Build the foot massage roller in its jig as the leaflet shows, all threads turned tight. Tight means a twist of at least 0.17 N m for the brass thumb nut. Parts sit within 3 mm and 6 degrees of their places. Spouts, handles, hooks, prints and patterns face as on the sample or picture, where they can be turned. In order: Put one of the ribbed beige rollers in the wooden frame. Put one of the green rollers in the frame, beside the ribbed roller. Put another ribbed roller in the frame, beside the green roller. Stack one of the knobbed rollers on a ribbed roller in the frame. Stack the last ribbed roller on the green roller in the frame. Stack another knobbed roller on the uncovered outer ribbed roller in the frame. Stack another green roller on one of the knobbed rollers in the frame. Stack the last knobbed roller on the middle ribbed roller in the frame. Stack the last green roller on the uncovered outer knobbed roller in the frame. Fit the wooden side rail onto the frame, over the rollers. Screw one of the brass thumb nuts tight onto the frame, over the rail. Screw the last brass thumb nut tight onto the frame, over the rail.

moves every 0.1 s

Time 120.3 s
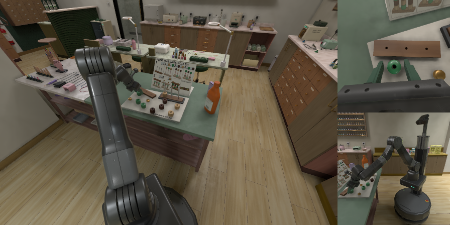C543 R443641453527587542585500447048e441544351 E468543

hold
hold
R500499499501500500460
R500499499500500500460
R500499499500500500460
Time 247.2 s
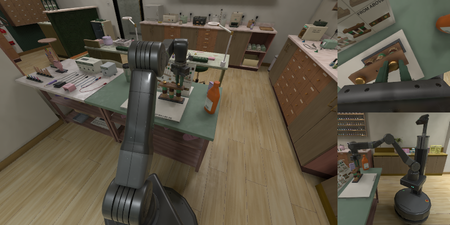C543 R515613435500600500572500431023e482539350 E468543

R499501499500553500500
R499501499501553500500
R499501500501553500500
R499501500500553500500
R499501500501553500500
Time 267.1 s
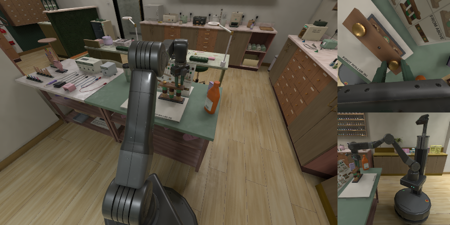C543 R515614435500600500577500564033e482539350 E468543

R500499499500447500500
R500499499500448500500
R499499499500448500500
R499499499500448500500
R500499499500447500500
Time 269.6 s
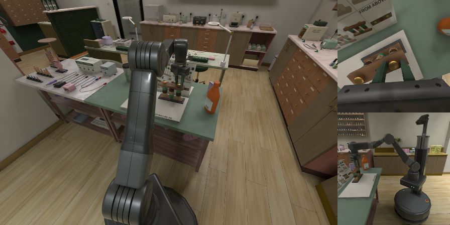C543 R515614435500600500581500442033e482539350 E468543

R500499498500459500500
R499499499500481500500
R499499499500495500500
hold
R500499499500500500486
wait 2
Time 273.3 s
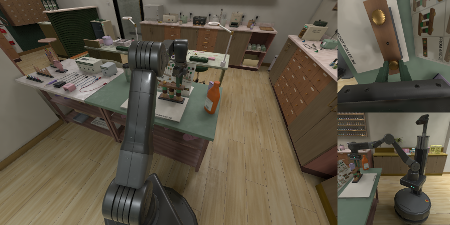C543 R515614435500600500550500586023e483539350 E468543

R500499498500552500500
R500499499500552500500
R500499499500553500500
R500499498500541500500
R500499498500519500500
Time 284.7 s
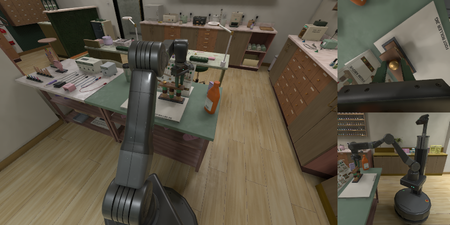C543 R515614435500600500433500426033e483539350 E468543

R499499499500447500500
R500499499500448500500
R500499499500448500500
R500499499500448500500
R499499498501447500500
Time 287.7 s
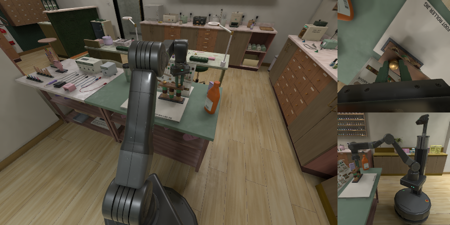C543 R515614435500600500404500470024e483539350 E468543

R500499499500555500500
R500499499500555500500
R500499499500555500500
R500499499500555500500
R500499498500555500500
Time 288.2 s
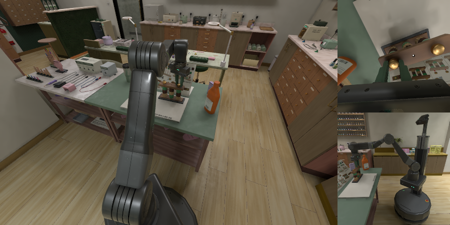C543 R515614435500600500425500567024e482539350 E468543

R500499499500555500500
R499499499500555500500
R499499499500555500500
R499499499500555500500
R499499499500555500500
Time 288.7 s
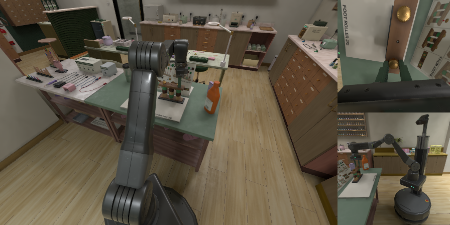C543 R516614435500600500518500598024e483539350 E468543

R498499500500555500500
R499499500501556500500
R500499499501555499500
R500499499500555499500
R500499500500552500500
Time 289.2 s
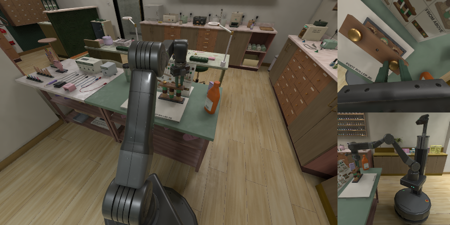C543 R515614435500600499590500544024e482539350 E468543

R500499500501532500500
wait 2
R500499499500501500500
hold
R500499499500502500500
R501499498500510500500
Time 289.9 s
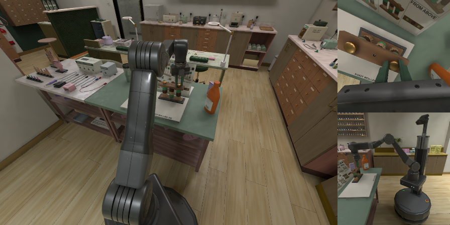C543 R515614435500600500599500517024e483539350 E468543

R501499498500517500500
R500499499500513500500
hold
hold
R500499499501500499510
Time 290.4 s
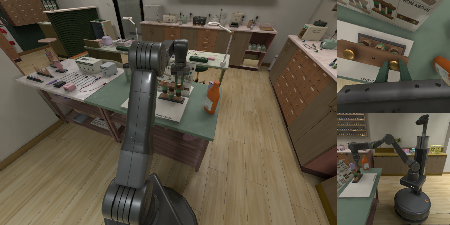C543 R515614435499600500600501500024e483539350 E468543

R500499499501500499509
R500499499500500500500
hold
R500499499
hold
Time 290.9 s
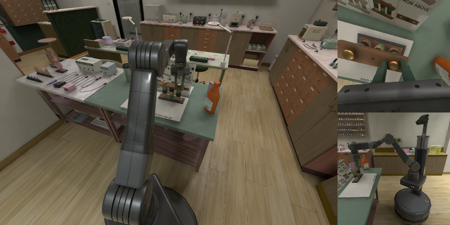C543 R515614435500600500600500500033e483539350 E468543

R500499499500496500500
R500499499500477500500
R500499499500457500500
R499498499500447500500
R499498499501449500500
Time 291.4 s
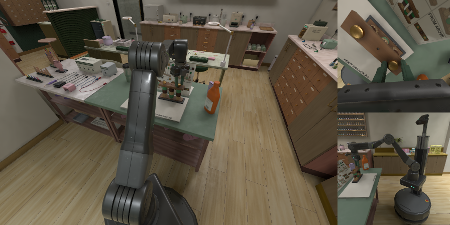C543 R515614435500600500580500560033e483539350 E468543

R500499498501468500500
R500499498500489500500
hold
R500499499500500500486
R500499499
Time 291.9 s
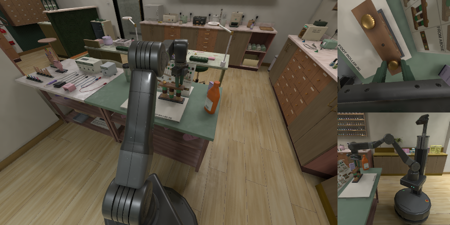C543 R515614435500600500567500574031e483539350 E468543

hold
hold
R500499499500504500500
R500499499500523500494
R500499499500540500500
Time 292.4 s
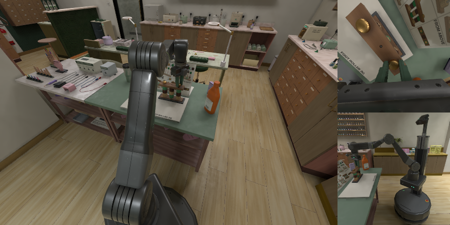C543 R515614435500600500582501557024e483539350 E468543

R500499499501531500504
hold
R500499499500502499500
R500499499500500499504
R500499499500500500500
hold
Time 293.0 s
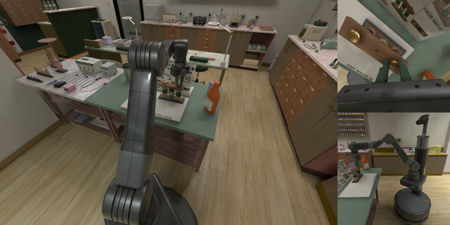C543 R515614435500600500591500541023e482539350 E468543

hold
R500499499500512500500
R500499499500525500500
R500499499500530500500
R500499499501528500504
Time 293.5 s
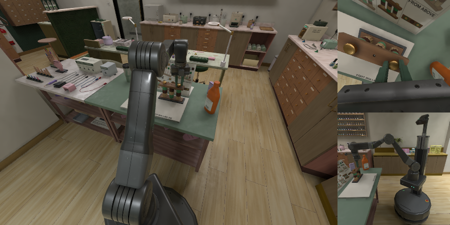C543 R515614435500600500600500508024e483539350 E468543

R500499499501518499500
hold
R500499499500501500500
hold
hold
hold
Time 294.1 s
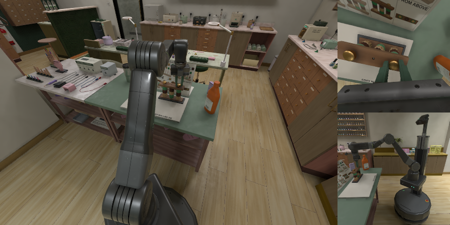C543 R515614435500600500600500498024e482538350 E468543

R500499499500500500510
R500499499500500500509
hold
hold
R500499499500488500500
R500499499500466500500
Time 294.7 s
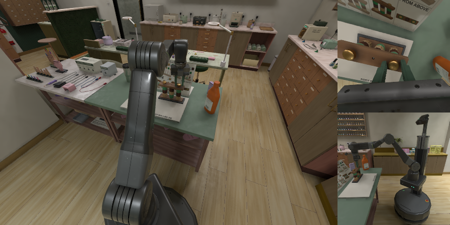C543 R515614435500600500600500505033e482539350 E468543

R500499499500451500500
R499498499500446500500
R499498499500445500500
R500499499500445500500
R500499499500446500500
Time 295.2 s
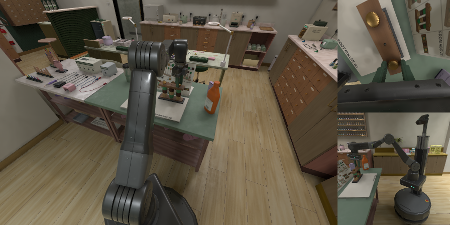C543 R515614435500600500551500586033e482539350 E468543

R500499499500446500500
R500499498500445500500
R500499498500445500500
R500499499500446500500
R499499499500446500500
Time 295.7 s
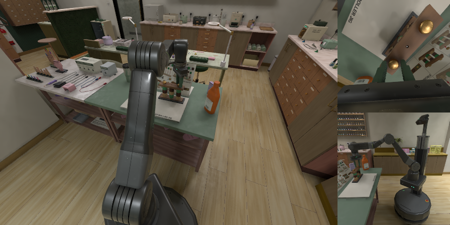C543 R515614435500600500453500588033e482539350 E468543

R499499499500446500500
R500499499500446500500
R500499499500445500500
R500499499500445500500
R499498499500446500500
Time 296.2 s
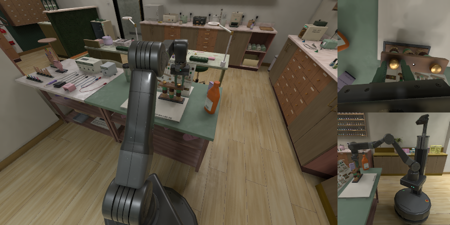C543 R515614435500600500400500505033e482539350 E468543

R500499499500446500500
R500499498500446500500
R500499498500446500500
R499499499500458500500
R499499499500479500500
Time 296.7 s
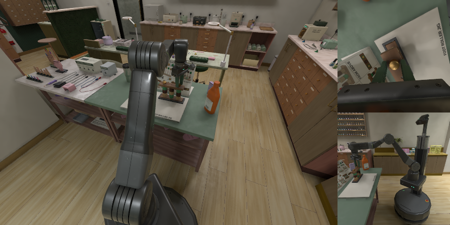C543 R515614435500600500438500421033e483539350 E468543

R500499499
hold
R500499499500501500486
hold
hold
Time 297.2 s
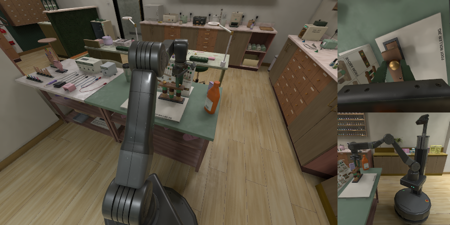C543 R515614435500600500442499419033e483539350 E468543

hold
hold
hold
R500499499501512500494
R500499499501534500500
R500499499500550500500
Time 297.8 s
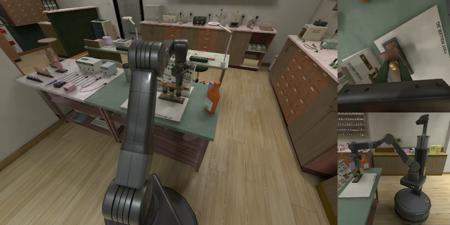C543 R515614435500600500432500427024e483539350 E468543

R500499499500555500504
R500499499500542500500
R500499499500520500500
hold
hold
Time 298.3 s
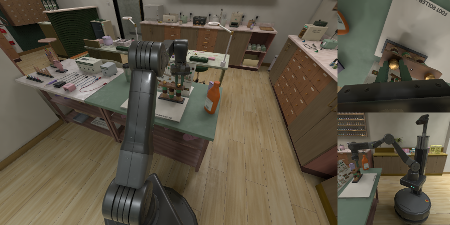C543 R515614435500600500401500486024e483539350 E468543

R500499499500501499500
hold
hold
R500499499500512500500
R500499499500522500500
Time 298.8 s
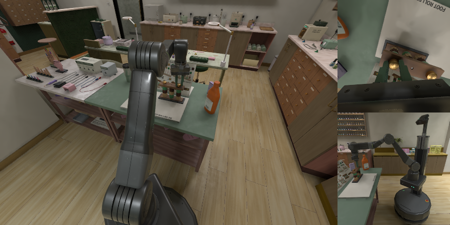C543 R515614435500600499400500498024e482539350 E468543

R500499499501516500500
R500499499501506500500
hold
R500499499500500500504
R500499499500503500500
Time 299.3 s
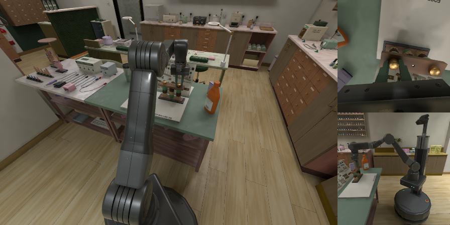C543 R515614435500600500400500508023e483539350 E468543

R500499499500522500500
R500499499500543500500
R500499498500553500500
R500499498500551500504
R500499499500532500500
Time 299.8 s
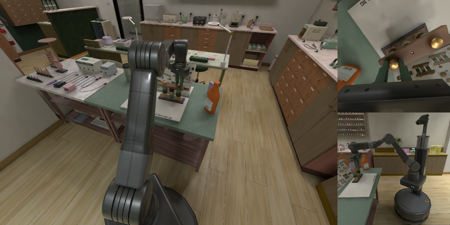C543 R515614435500600500434500575024e482539350 E468543

R500498499500512500500
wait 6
R499498499
hold
hold
R499498499500512500500
R499498499500521500500
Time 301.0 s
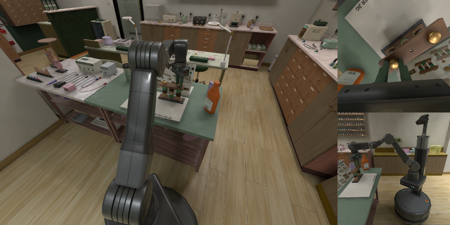C543 R515614435500600500442500582024e482539350 E468543

R499498499501516500500
hold
hold
R499498499500523500500
R499498499500546500504
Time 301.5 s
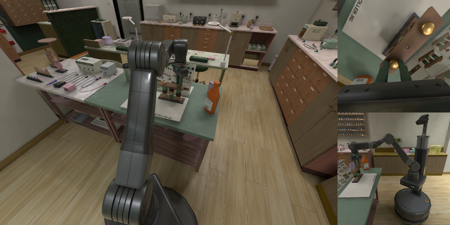C543 R515614435500600500467500594024e482538350 E468543

R499498500500553500500
R499498500500551500500
R500499499501532500500
R500499499501512500500
hold
